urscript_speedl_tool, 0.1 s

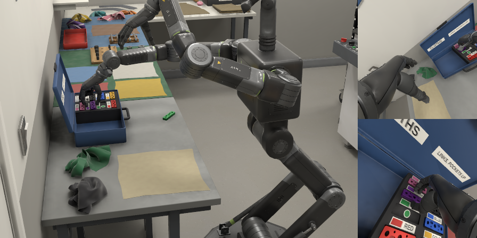R -405 881 1982, 1 100 -1, -98 1 -18, 31, tips 15 24 124, 24 71 125, 6 71 125, -10 40 66, -21 39 60. L -162 526 1728, 0 100 0, 98 0 20, 96, tips 15 12 123, 21 -106 124, 4 -106 125, -13 -107 122, -28 -104 102. Base. Camera 1808, 0 44 90, 100 1 0

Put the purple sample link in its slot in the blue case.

speedl(in_tool([0.001, 0.002, -0.037, 0.00, 0.00, 0.00]), a=5) # right
rq_move(171) # right
set_thumb([0.000, 0.000, 0.000]) # right
set_index([0.000, 0.000, 0.000]) # right
set_middle([0.000, 0.000, 0.000]) # right
set_ring([0.000, 0.000, 0.000]) # right
set_little([0.000, 0.000, 0.000]) # right
speedl(in_tool([0.000, 0.000, 0.000, 0.00, 0.00, 0.00]), a=5) # left
rq_move(0) # left
set_thumb([0.000, 0.000, 0.000]) # left
set_index([0.000, 0.000, 0.000]) # left
set_middle([0.000, 0.000, 0.000]) # left
set_ring([0.000, 0.000, 0.000]) # left
set_little([0.000, 0.000, 0.000]) # left
set_base([0.000, 0.000, 0.00])
